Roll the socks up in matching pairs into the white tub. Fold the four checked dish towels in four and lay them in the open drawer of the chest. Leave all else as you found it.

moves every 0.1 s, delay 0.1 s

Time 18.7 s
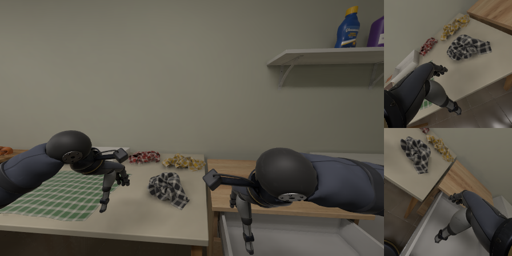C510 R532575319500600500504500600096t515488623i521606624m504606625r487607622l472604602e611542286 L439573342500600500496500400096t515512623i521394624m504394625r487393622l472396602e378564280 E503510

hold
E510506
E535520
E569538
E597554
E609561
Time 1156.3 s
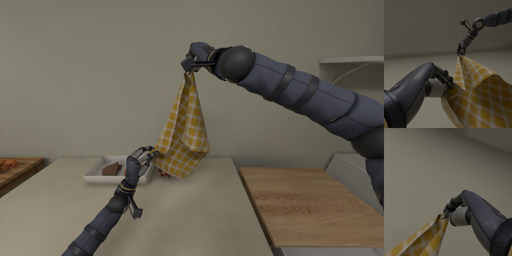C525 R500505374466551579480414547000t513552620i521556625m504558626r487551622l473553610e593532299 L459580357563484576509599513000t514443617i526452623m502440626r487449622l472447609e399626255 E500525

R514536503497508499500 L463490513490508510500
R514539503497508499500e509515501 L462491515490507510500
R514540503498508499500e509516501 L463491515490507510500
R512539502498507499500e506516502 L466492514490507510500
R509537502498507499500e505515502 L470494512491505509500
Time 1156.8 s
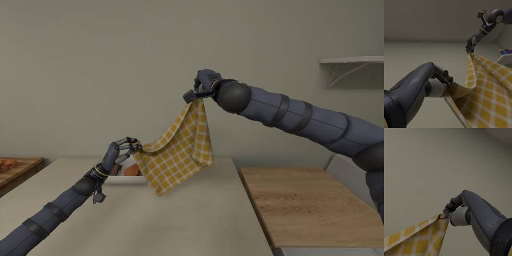C525 R507524376477554581485416552000t513552620i521556625m504558626r487551622l473553610e597539300 L442577363573508568493600495000t514443617i526452622m502440626r487449622l472448609e381606257 E500525

R507534502498506499500e501513503 L474497511492504509500
R505532502497506500500e500511503 L477498511493504508500
R505531502497506500500 L478498510494503507500
R505530502498506499500 L481499509495502507500
R505529502498505499500 L482498509495502507500
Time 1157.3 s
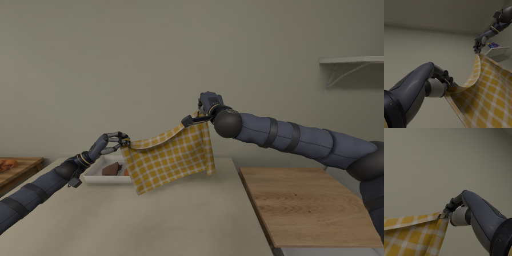C525 R511542377486558580491419557000t513552620i521556625m504558626r487551622l473553610e598547302 L428576369575528560478596483000t514443617i526453622m502440626r487449622l472448609e374589261 E500525

R504528501498505500500 L484498509495502507500
R503527501498505500500e498510503 L485499509495502506500
R503527502498505500500e497509503 L486499508496502506500
R503526502498505500500e497509503 L487498508496502506500
R502526501498504499500 L488498508496502506500r500501500
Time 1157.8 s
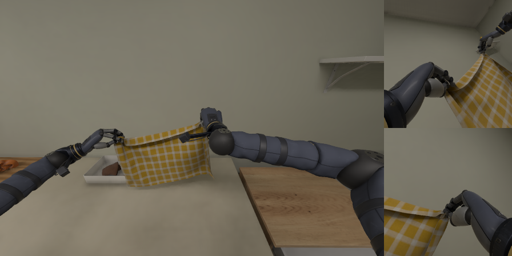C525 R514557378494561579496421561000t513552620i521556625m504558626r487551622l473553610e597553303 L420576373574541554466591476000t514443617i526453622m502440626r487449622l472448609e374582266 E500525

R502524501498504499500 L489499508496502505500
R502525501498504500500 L490499507496501505500
R502524502499505500500 L490499507496501506500
R501524501499505500500 L490499507497502506500
R501522501498504500500e495509504 L491499507497502505500
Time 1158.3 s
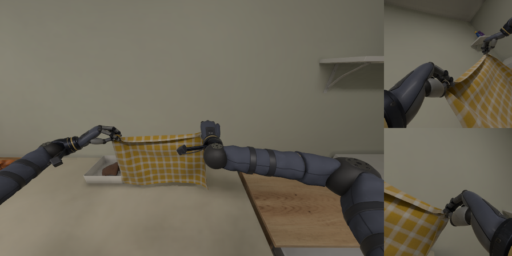C525 R514571378500563578500422563000t513552620i521556625m504558626r487551622l473553610e594560305 L414576377570552548456585471000t514443617i526453622m502439627r487450622l472448609e376577272 E500525

R501513501e497503501 L494499504
hold
R502500499
L499499499500499500500
L499499500
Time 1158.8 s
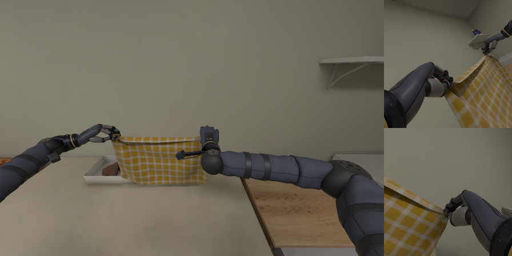C525 R515576379502564577502423564000t513552620i521556625m504558626r487551622l473553610e592563306 L412576379570556545453583470000t514442617i526453622m502439627r487450622l472448609e378575276 E500525

hold
E501501
E507516
E517542
E527567
